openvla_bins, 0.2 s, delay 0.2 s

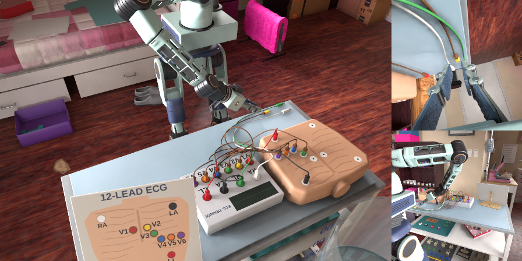R 236 -95 1244, 71 21 67, -44 -61 66, 21. Base. Camera 860, 0 -72 -69

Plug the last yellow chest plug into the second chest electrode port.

128 128 128 128 128 128 39 128 128 128
